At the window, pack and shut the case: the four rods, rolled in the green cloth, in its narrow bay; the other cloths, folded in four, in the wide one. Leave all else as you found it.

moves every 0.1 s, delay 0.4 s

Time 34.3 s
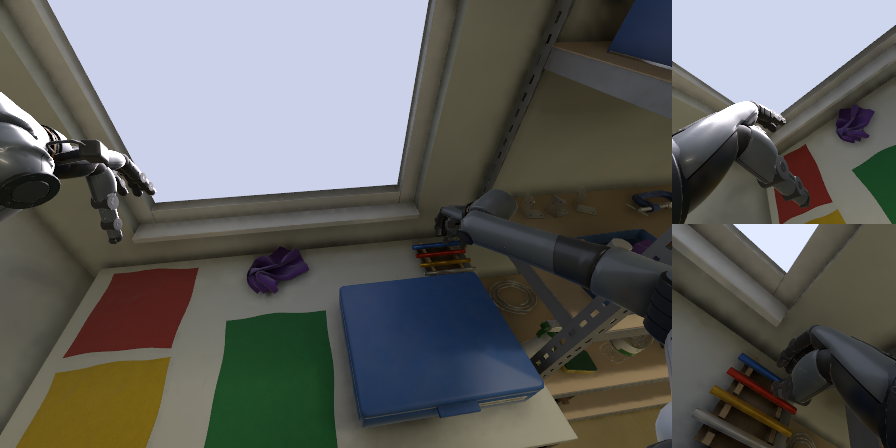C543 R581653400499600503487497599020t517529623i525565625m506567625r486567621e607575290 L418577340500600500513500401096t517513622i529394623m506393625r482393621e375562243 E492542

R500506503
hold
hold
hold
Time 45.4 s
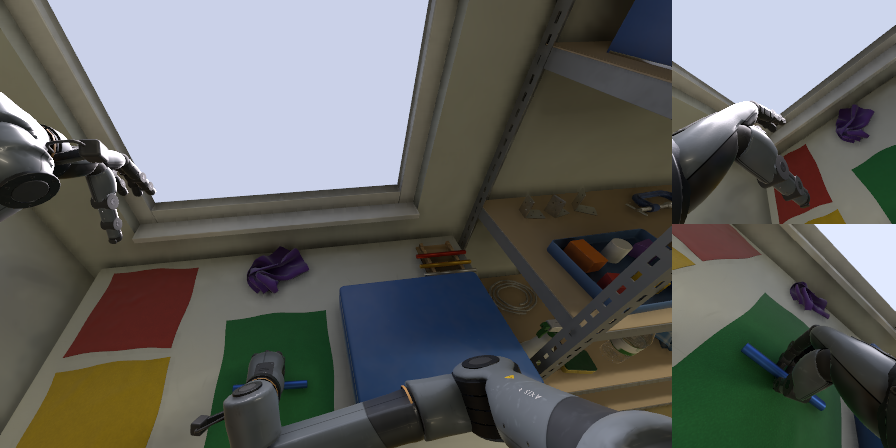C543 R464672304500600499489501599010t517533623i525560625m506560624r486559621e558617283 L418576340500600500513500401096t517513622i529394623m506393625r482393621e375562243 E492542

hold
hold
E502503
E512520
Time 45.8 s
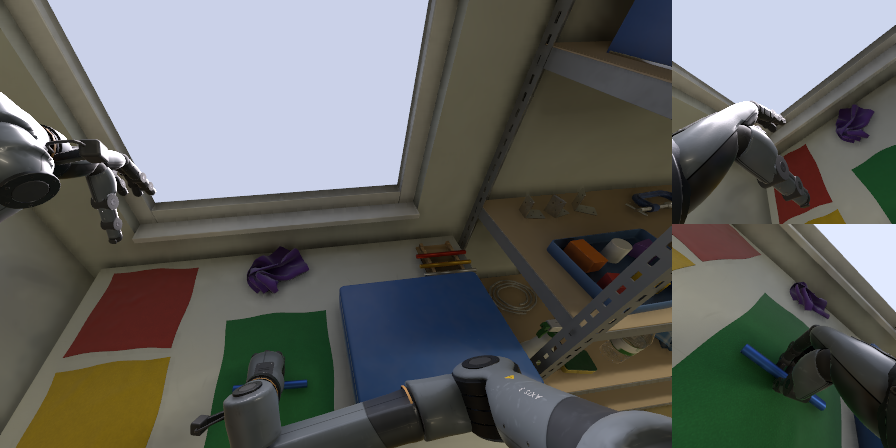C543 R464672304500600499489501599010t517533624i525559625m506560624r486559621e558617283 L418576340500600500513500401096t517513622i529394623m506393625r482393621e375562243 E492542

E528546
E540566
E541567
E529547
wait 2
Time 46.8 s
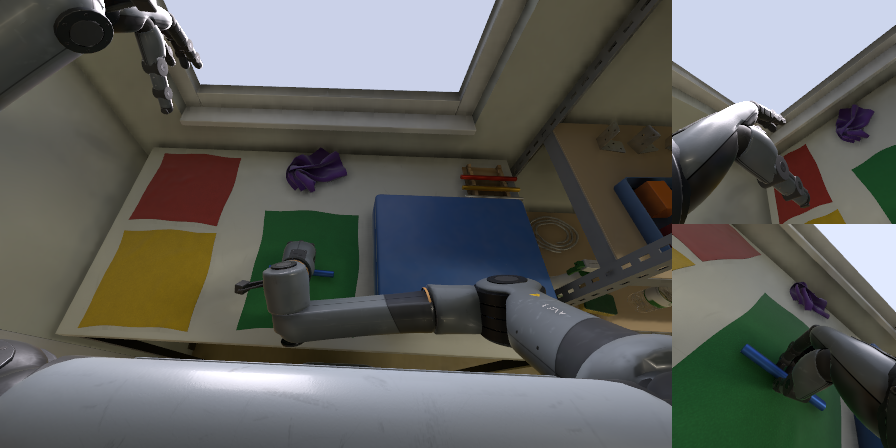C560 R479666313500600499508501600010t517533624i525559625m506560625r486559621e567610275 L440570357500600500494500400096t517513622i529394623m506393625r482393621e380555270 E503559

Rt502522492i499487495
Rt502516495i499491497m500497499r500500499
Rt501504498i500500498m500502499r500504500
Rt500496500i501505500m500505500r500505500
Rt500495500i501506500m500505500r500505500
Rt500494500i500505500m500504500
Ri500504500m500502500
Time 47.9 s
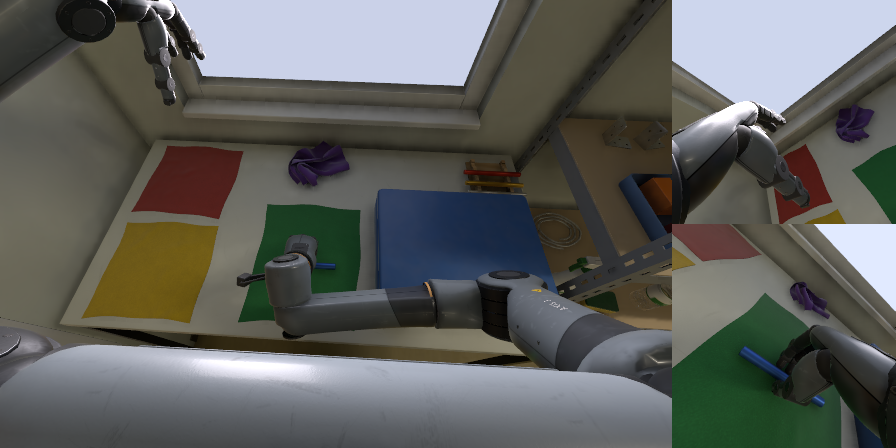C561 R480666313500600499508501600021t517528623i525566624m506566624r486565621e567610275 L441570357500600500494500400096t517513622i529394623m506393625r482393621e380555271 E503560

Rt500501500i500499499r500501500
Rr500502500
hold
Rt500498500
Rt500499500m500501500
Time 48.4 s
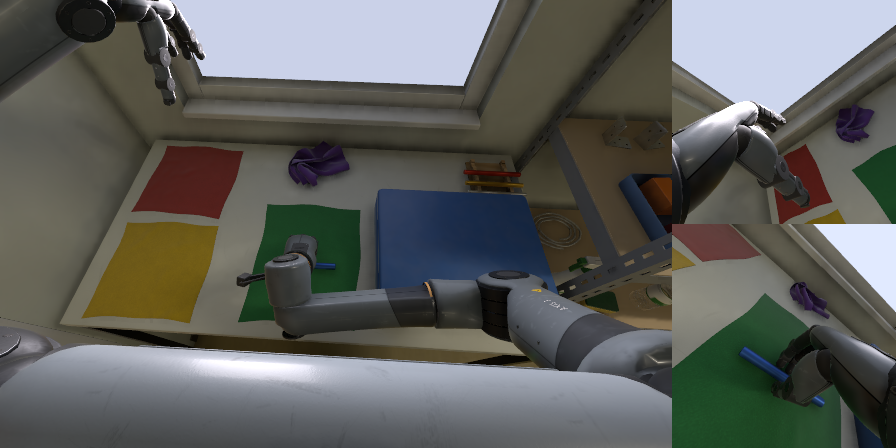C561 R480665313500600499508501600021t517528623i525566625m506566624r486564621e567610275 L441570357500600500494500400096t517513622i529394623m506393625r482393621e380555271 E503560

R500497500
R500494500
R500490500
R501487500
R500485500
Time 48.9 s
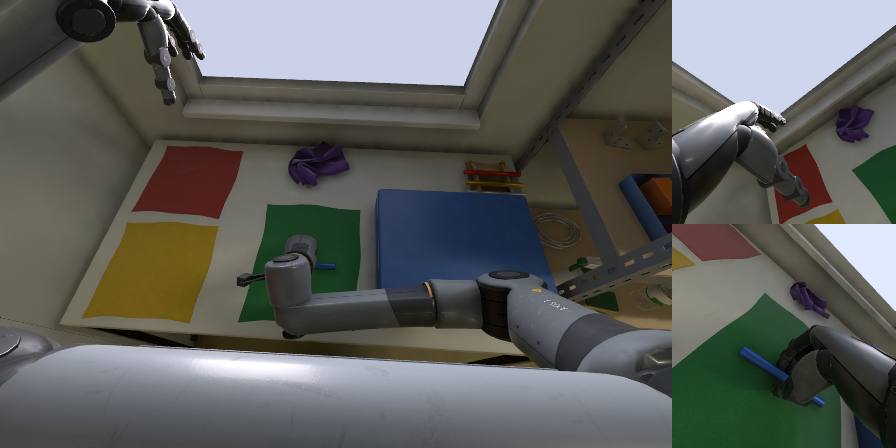C561 R480666313500600499508501600020t517528623i525565624m506565624r486566621e567610275 L441570357500600500494500400096t517513622i529394623m506393625r482393621e380555271 E503560

R500485500
R500488500
R500492500
hold
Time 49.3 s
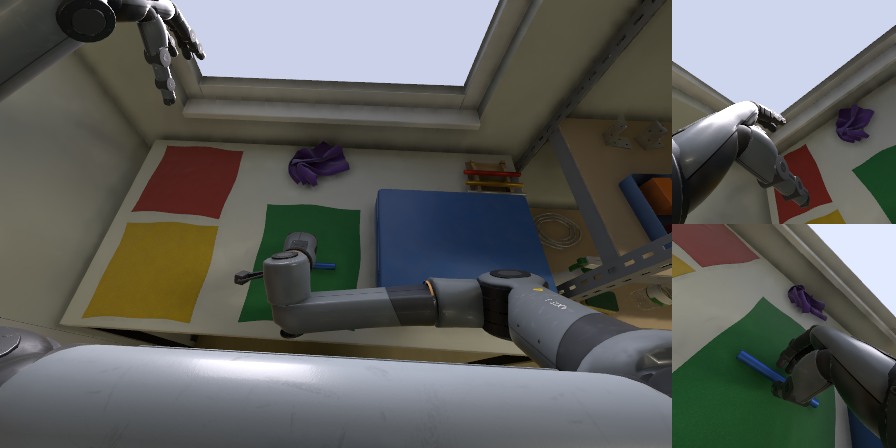C561 R480662313500600499508501600021t517528623i525565624m506566624r486566621e568610275 L441570357500600500494500400096t517513622i529394623m506393625r482393621e380555271 E503560

hold
hold
R504494503501500500500t500501500i500501500r500499500
R508487506502500499500t501505499i500499500m500499500
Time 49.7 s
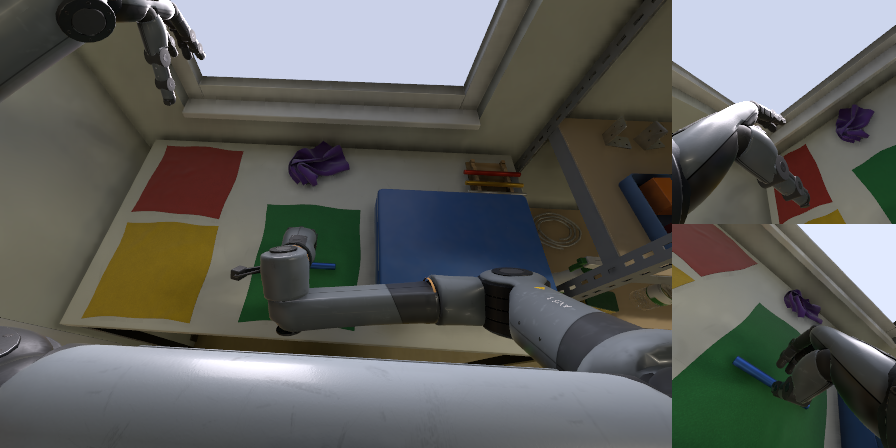C561 R480656313500600499508501600021t517528623i525565624m506566624r486566621e568609276 L441570357500600500494500400096t517513622i529394623m506393625r482393621e380555271 E503560

R514480511503500499500t500501500i500501500m500499500e512492507
R519475514503499500500t500504499i500498500e518490509
R527474519503499500500t500498500i500500501e525488507
R534476522e529487503
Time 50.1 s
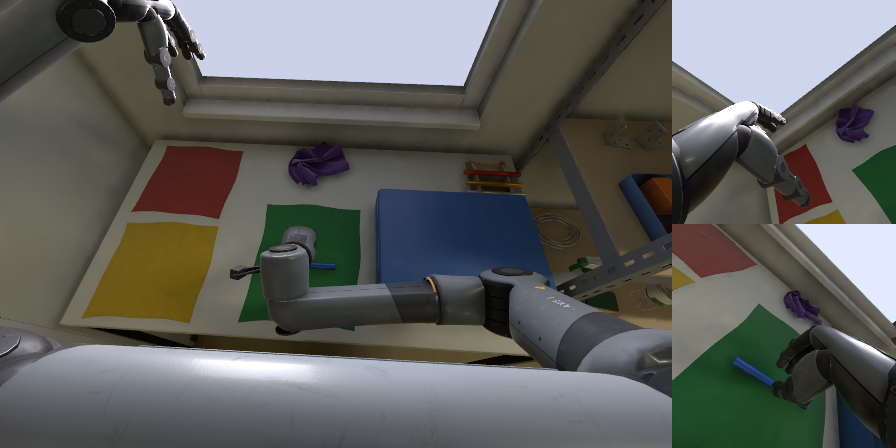C561 R480656313500600499508501600021t517528623i525565624m506566624r486566621e568609276 L441570357500600500494500400096t517513622i529394623m506393625r482393621e380555271 E503560

R539482523501500499500t500497501e534486499
R543488522e537485495
R545492521e538484492
R546493519e538483489
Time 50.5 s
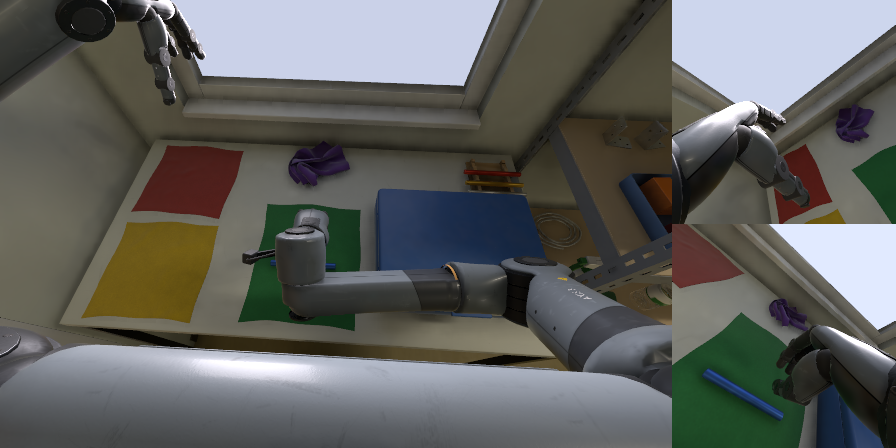C561 R488645320500600504507496600017t517531623i525565624m506565624r486565621e576605279 L441570357500600500494500400096t517513622i529394623m506393625r482393621e380555271 E503560

R547494518e537481486
R547495518e535479485
R548496518e533478484
R548496518e531478483
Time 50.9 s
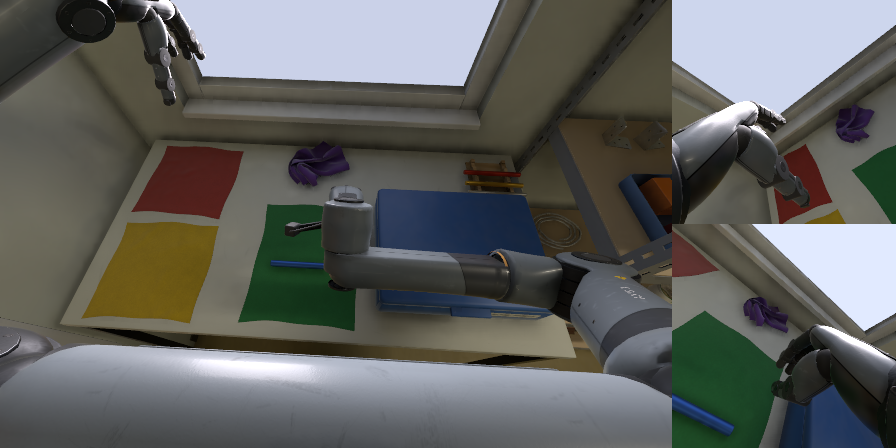C561 R504640328501600505507495600020t517528623i525565625m506565624r486565621e592599277 L441570357500600500494500400096t517513622i529394623m506393625r482393621e380555271 E503560

R547496519e528477483
R547497519e524476484
R547499519e521476485
R546499520e517478487
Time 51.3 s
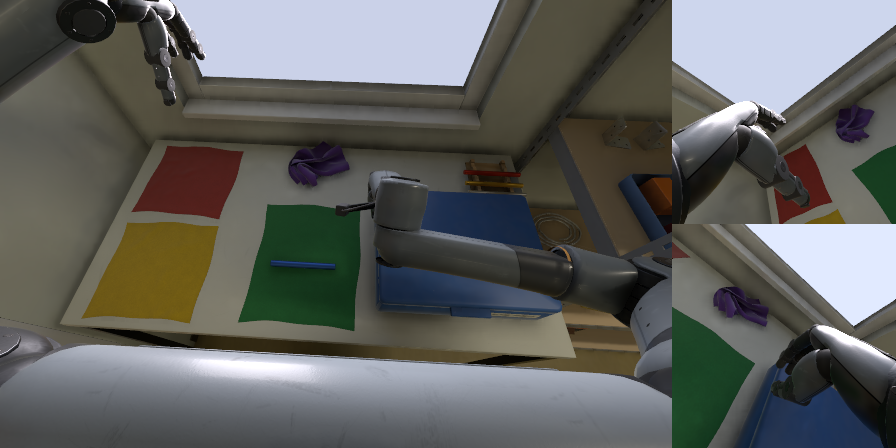C561 R527638337501600505507495600020t517528624i525565625m506565624r486565621e607590270 L441570357500600500494500400096t517513622i529394623m506393625r482393621e380555271 E503560

R546499522501500500500e514479489
R545500523
R545500523
R545501522
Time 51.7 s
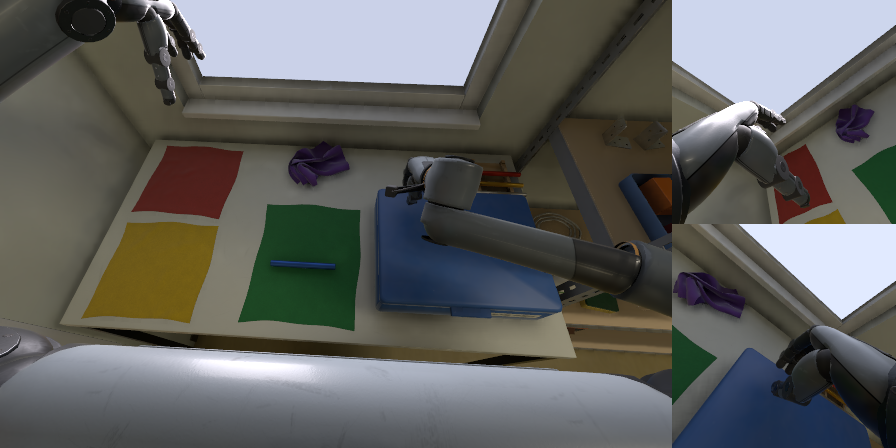C561 R547637345501600505507495600020t517528624i525565625m506565624r486565621e617580264 L441570357500600500494500400096t517513622i529394623m506393625r482393621e380555271 E503560

R545501523
R545501524500500500500
R544501524
R544502524500500500500
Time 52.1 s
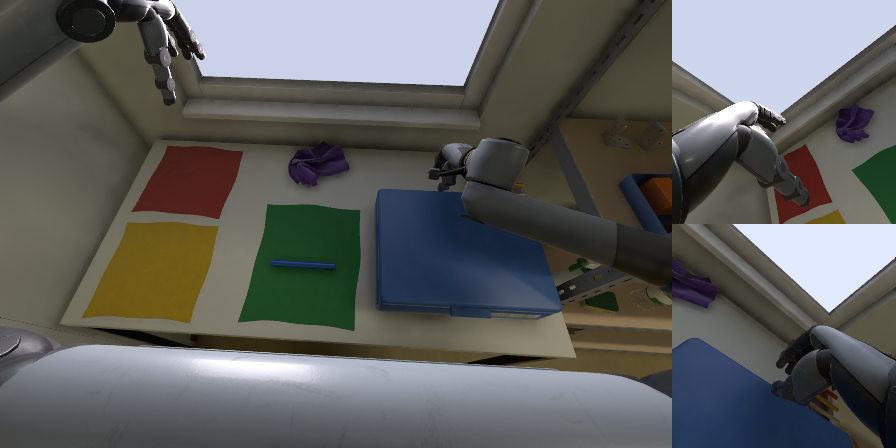C561 R567637355501600505507495600020t517528624i525565625m506565624r486565621e622572260 L441570357500600500494500400096t517513622i529394623m506393625r482393621e380555271 E503560

R544504525
R543506526500500500500
R539513524499500500500e492501518
R534521522498500500500
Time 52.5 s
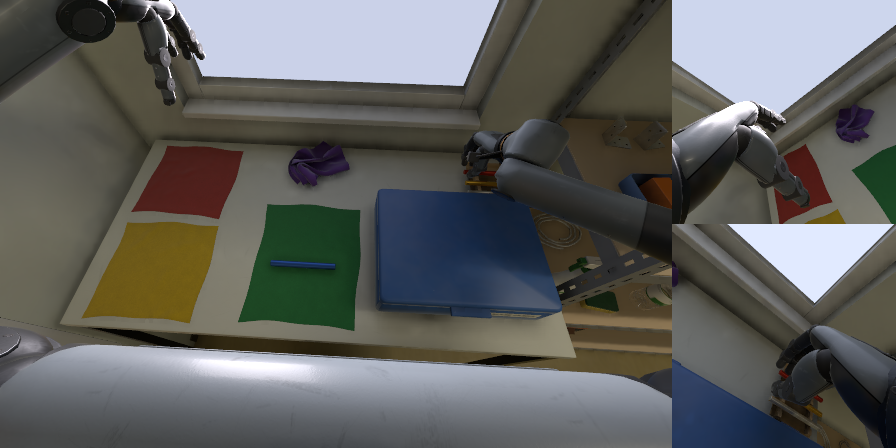C561 R586637365501600505507495600020t517528624i525565625m506565624r486565621e623568260 L441570357500600500494500400096t517513622i529394623m506393625r482393621e380555271 E503560

R525527517
R515532511499500499500
R509528506498501499500
R505519504
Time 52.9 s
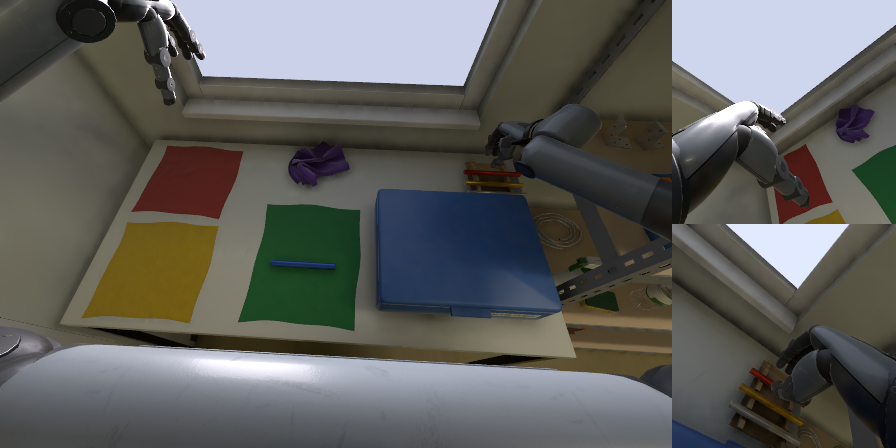C561 R605641376500600503507497600020t517528624i525565625m506565624r486565621e621567266 L441570357500600500494500400096t517513622i529394623m506393625r482393621e380555271 E503560

R502509502500500500500
hold
R500501500
hold
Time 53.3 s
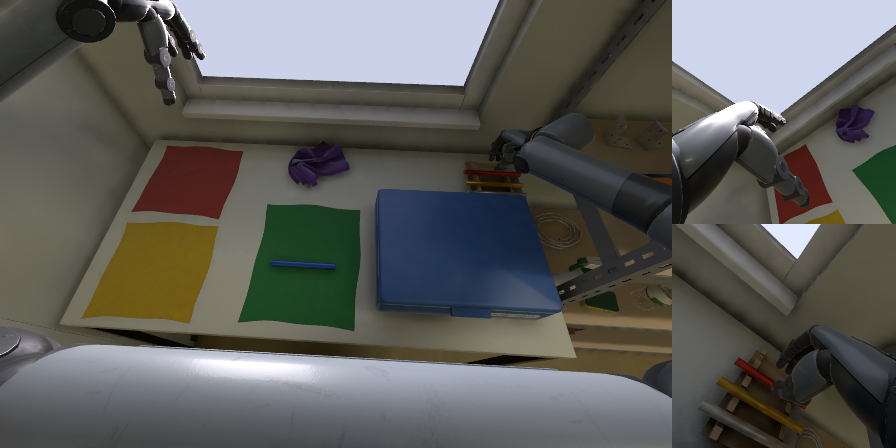C561 R613653381500600500507500600020t517528624i525565625m506565624r486565621e615573273 L441570357500600500494500400096t517513622i529394623m506393625r482393621e380555271 E503560

R500500500
hold
R500501500
R500502500
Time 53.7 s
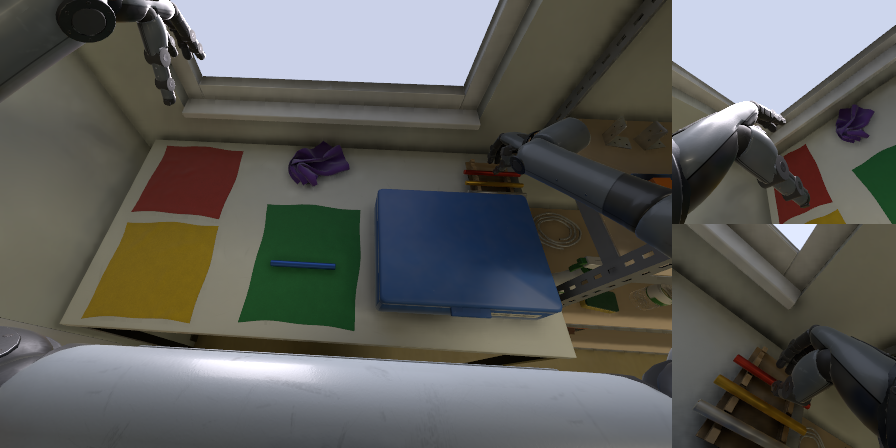C561 R614655382500600500507500600020t517528624i525565625m506565624r486565621e614574274 L441570357500600500494500400096t517513622i529394623m506393625r482393621e380555271 E503560

R500504500
R500505500
R500506499
R499506500
R499506500
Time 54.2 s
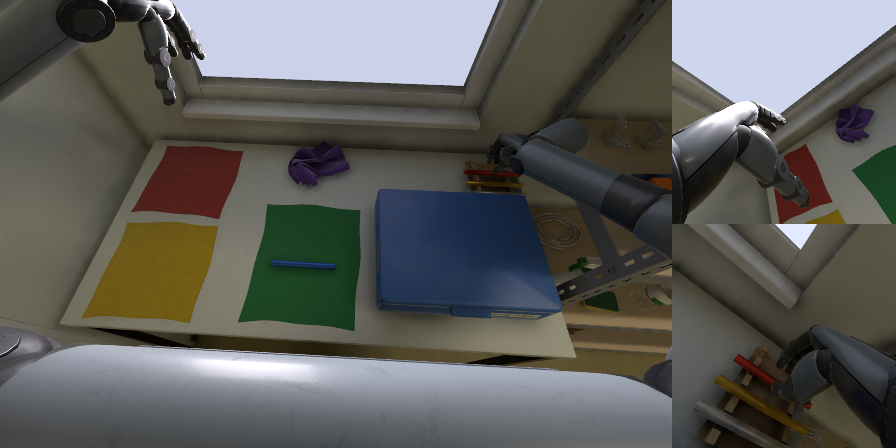C561 R614656382500600500507500600020t517528624i525565625m506565624r486565621e614574274 L441570357500600500494500400096t517513622i529394623m506393625r482393621e380555271 E503560

R500505500
R501505500
R500506500
R500506500
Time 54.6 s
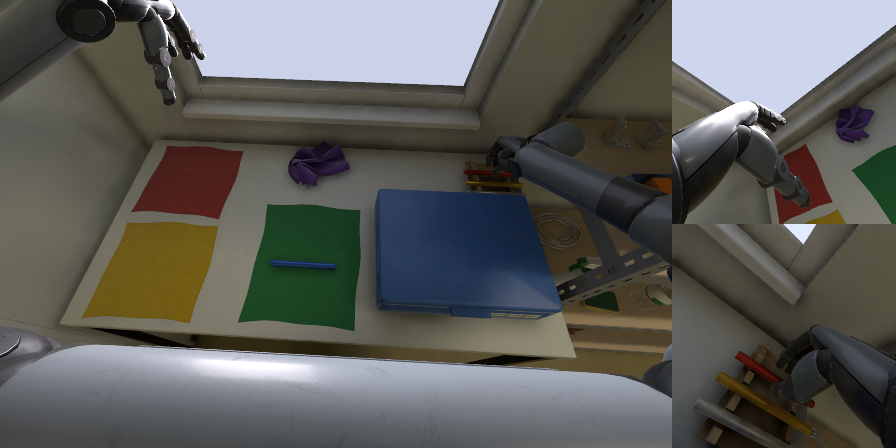C561 R614659382500600500507500600020t517528624i525565625m506565624r486565621e613576275 L441570357500600500494500400096t517513622i529394623m506393625r482393621e380555271 E503560

R500505500
R499504500
R500503499
hold
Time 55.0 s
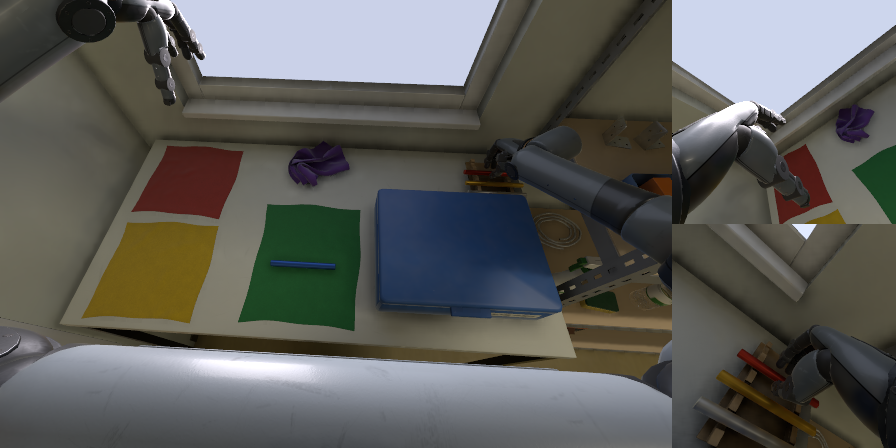C561 R614661382500600500507500600020t517528624i525565625m506565624r486565621e612577275 L441570357500600500494500400096t517513622i529394623m506393625r482393621e380555271 E503560

hold
hold
Rt500504500i499494499m500496500r500497500
Rt500505500m500495500r500496500
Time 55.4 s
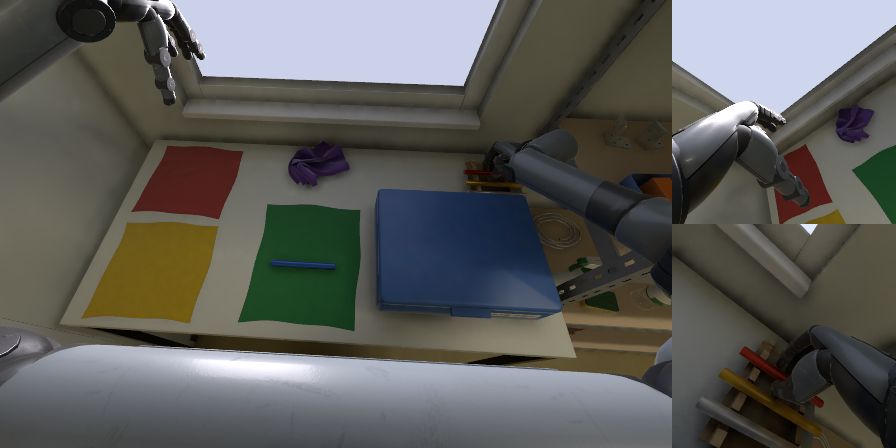C561 R613663382500600500507500600020t517528624i525565625m506565624r486565621e611578276 L441570357500600500494500400096t517513622i529394623m506393625r482393621e380555271 E503560

Rt500505500i499494500r500495500
Rt500505500i500496500m500495500r500495500
R500500500t500499500i500501500m500495500r500495500
Rt500503499i500498499m500499500r501494500
Rt501510497i500495498m500500499
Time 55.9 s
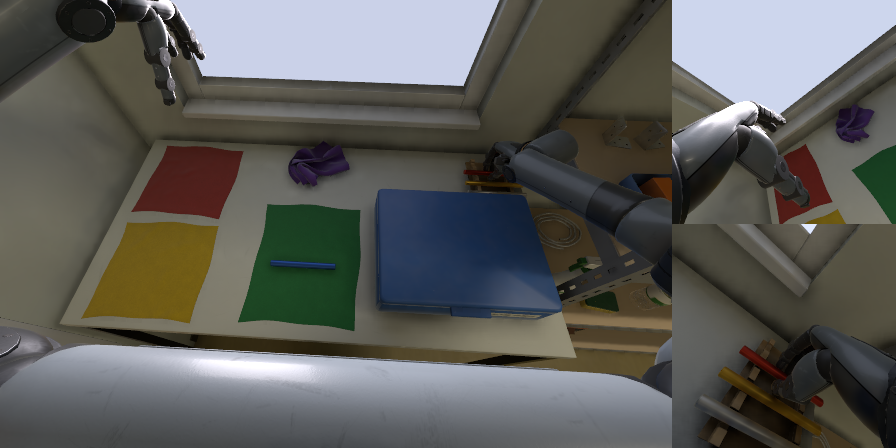C561 R614663382500600500507500600016t517530624i525562625m506563624r486564621e611578276 L441570357500600500494500400096t517513622i529394623m506393625r482393621e380555271 E503560

Rt501517495i499491497m500499498r500499500
Rt502518494i499491497m500497498r500497499
hold
hold
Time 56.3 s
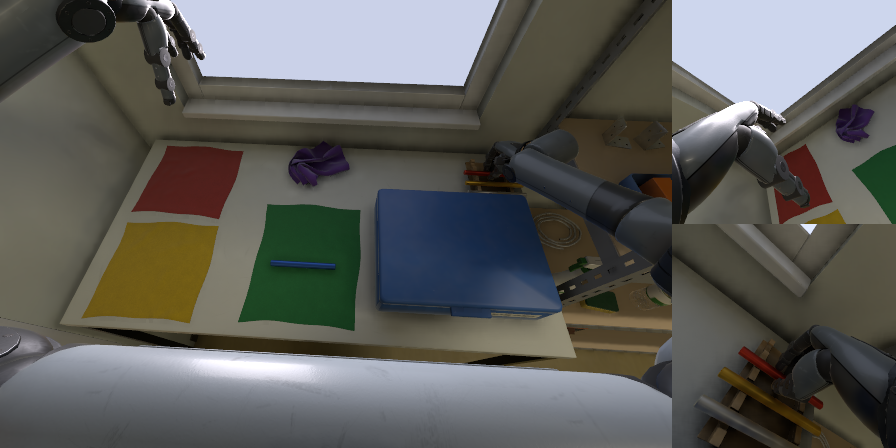C561 R614663382500600500507500600012t517531624i525560625m506559625r487557621e611578276 L441570357500600500494500400096t517513622i529394623m506393625r482393621e380555271 E503560

Ri499490497m500496499
Rt501515495
hold
hold
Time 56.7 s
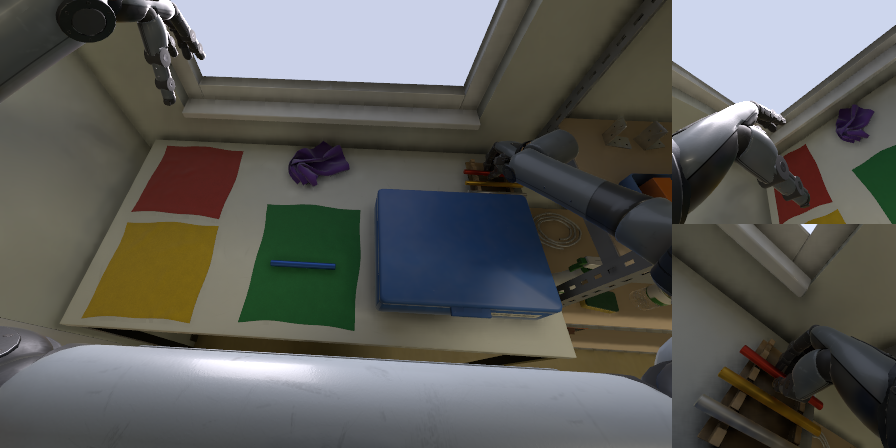C561 R614663382500600500507500600009t517534623i525559625m506559624r487557622e611578276 L441570357500600500494500400096t517513622i529394623m506393625r482393621e380555271 E503560

R500493500
R499484499
R498472498
R495464495501501500500e516480489
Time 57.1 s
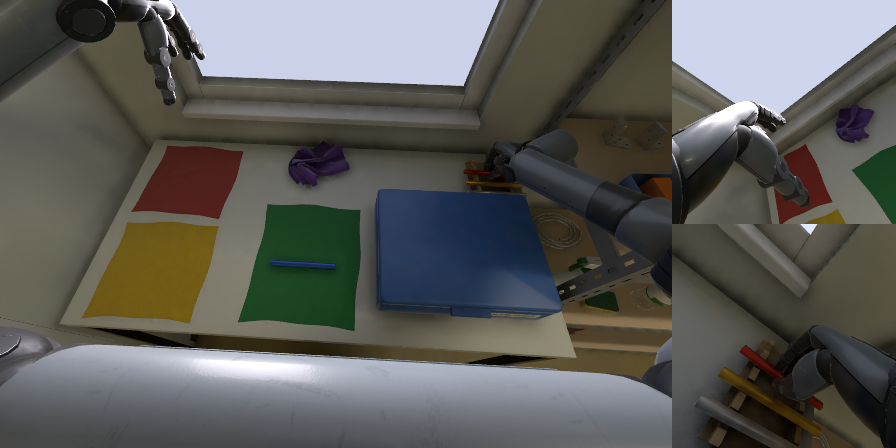C561 R614663382500600500507500600008t517534623i525559625m506559624r487557622e611578276 L441570357500600500494500400096t517513622i529394623m506393625r482393621e380555271 E503560

R489458491503501500500
R480458487503500500500
R470470482502500501500
R461483478
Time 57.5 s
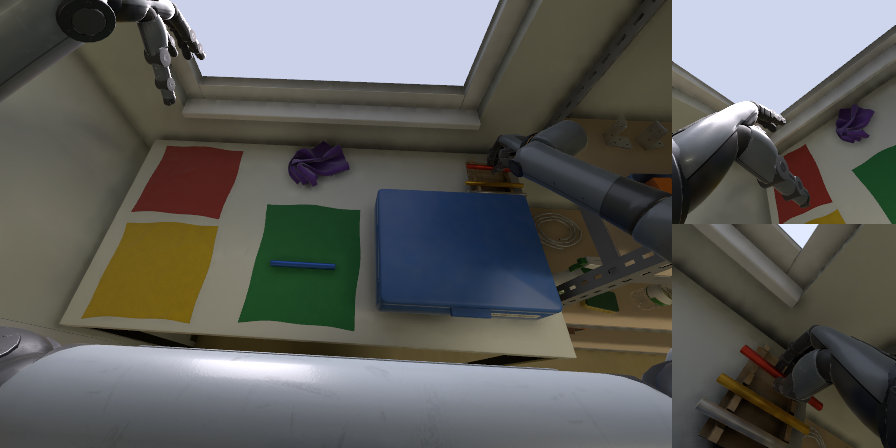C561 R613655381500600501507499600008t517534623i525559625m506559624r487557622e614575273 L441570357500600500494500400096t517513622i529394623m506393625r482393621e380555271 E503560

R455493476
R453495478
R453497478
R452498479e499505499
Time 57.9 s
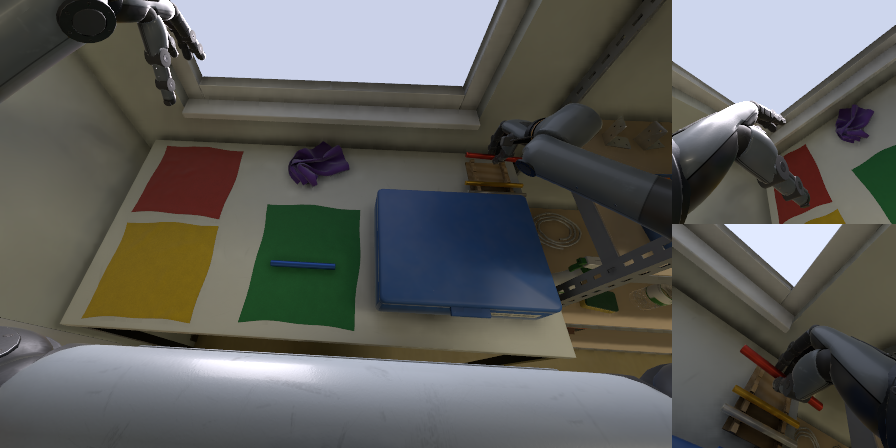C561 R603640375500600505508495600008t517534623i525559625m506559624r487557622e621567266 L441570357500600500494500400096t517513622i529394623m506393625r482393621e380555271 E503560

R453498479
R453498479t502515495m500497498r500496498
R453499478
R453500478
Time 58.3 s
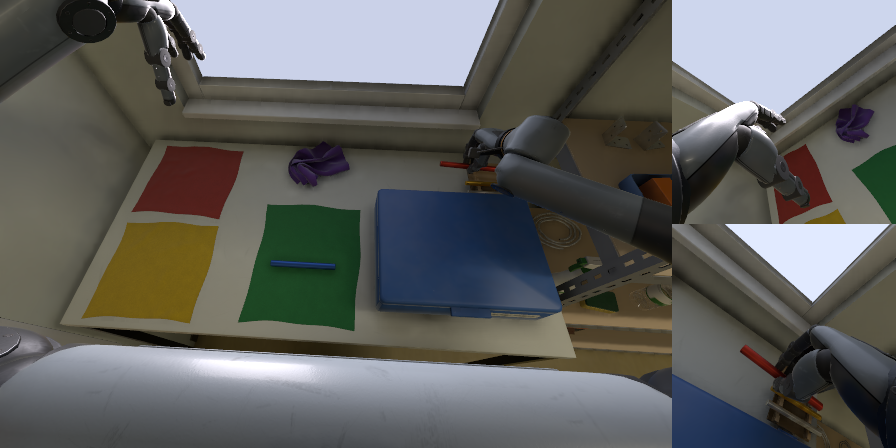C561 R583638366500600505508495600008t517534623i525559625m506559624r487557622e623569261 L441570357500600500494500400096t517513622i529394623m506393625r482393621e380555271 E503560

R454500477
R454500477e488516510
R454500476e486516512
R454500475e484518512
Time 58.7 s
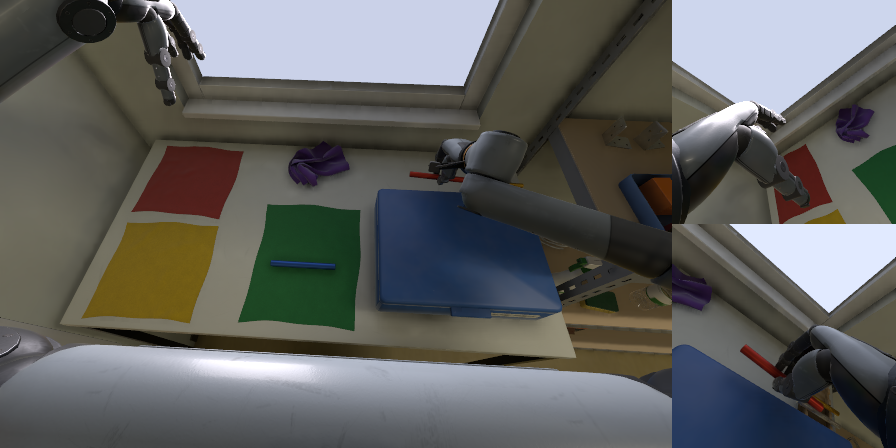C561 R562637356500600505508495600008t517534623i525559625m506559624r487556621e621573262 L441570357500600500494500400096t517513622i529394623m506393625r482393621e380555271 E503560

R455501474
R456502474
R456503474499500500500
R456504473t501515495m500498499r500498499
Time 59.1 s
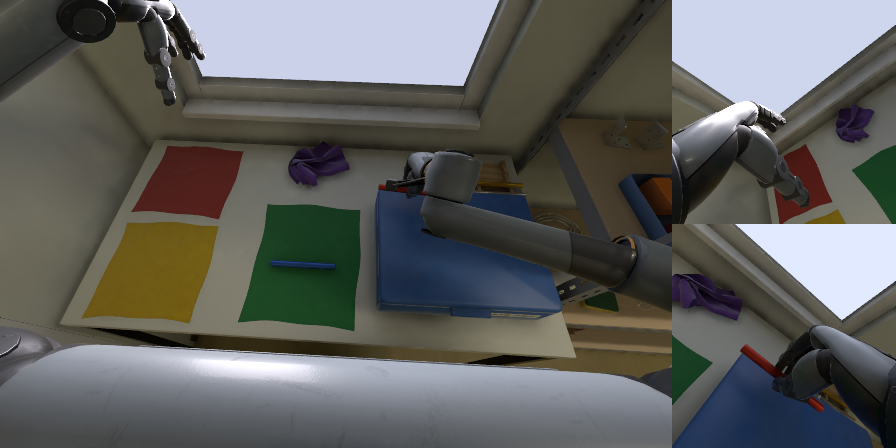C561 R543637346500600505508495600008t517534623i525559625m506559624r487556621e616581266 L441570357500600500494500400096t517513622i529394623m506393625r482393621e380555271 E503560

R456504473499500500500e470520513
R457505473e468518513
R457506473499500500500e466518511
R457508472498500500500e464519508
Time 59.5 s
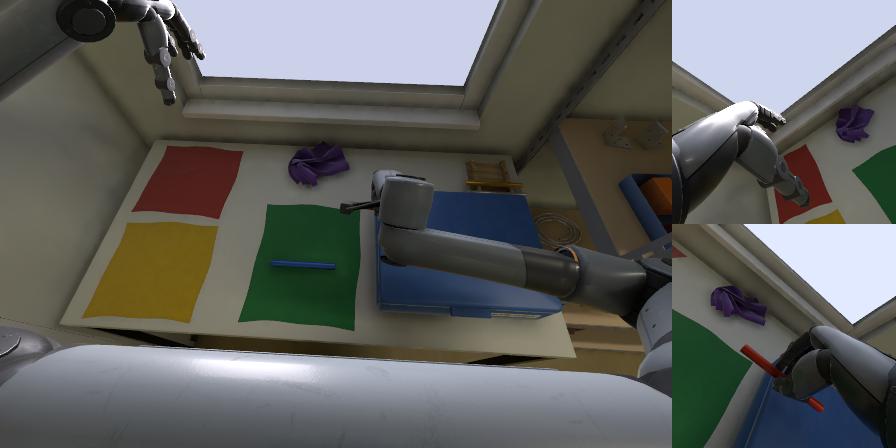C561 R523637335500600505508495600008t517534623i525559625m506559624r487556621e606590270 L441570357500600500494500400096t517513622i529394623m506393625r482393621e380555271 E503560

R457509472498500500500e462518506
R458511472e462516503
R461516474499500500500e464515500
R465522476498500501500e467513497
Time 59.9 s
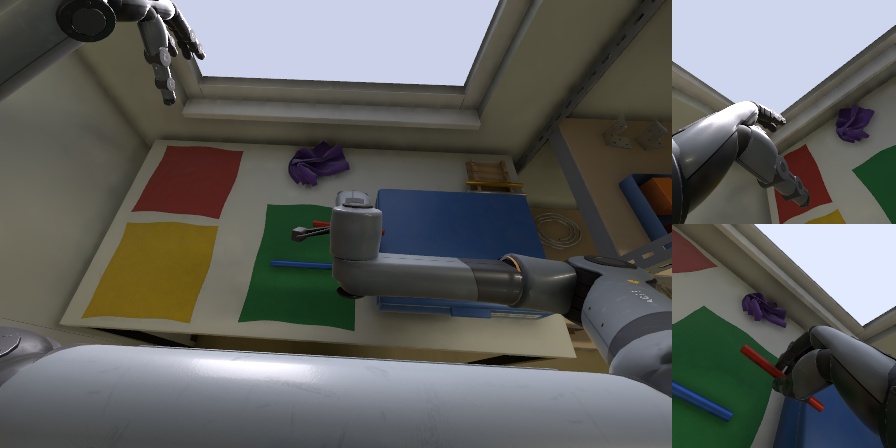C561 R505640323500600503509497600009t517534623i525559625m506559624r487556621e593599275 L441570357500600500494500400096t517513622i529394623m506393625r482393621e380555271 E503560

R472528481498500501500e475511494
R481530487e482508493
R488526491499500500500e489506494
R493518494e493504496
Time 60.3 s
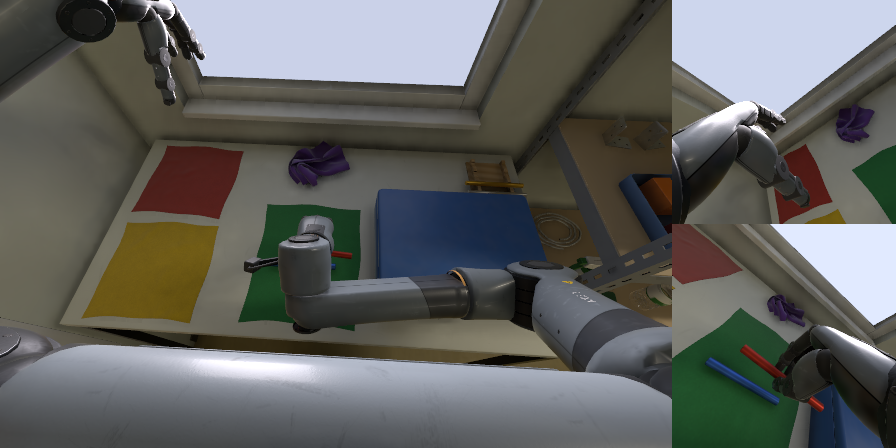C561 R487646312500600501509499600009t517534623i525559625m506559624r487556621e577606277 L441570357500600500494500400096t517513622i529394623m506393625r482393621e380555271 E503560

R497509497
hold
hold
hold
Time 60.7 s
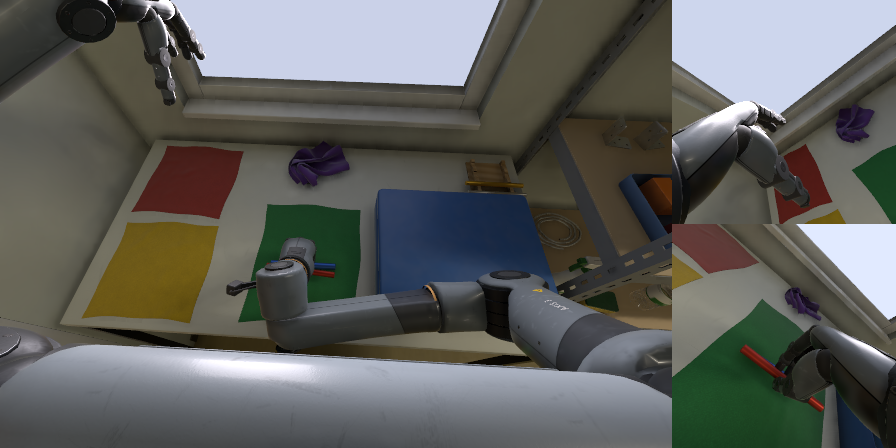C561 R479657306500600500509500600009t517534623i525559625m506559624r487556621e568610275 L441570357500600500494500400096t517513622i529394623m506393625r482393621e380555271 E503560

R500500500t500515495i499489496m500499500
R500501499500499500500
R500502499
R500503499500498500500
R500504499500498500500
R501504499500498500500
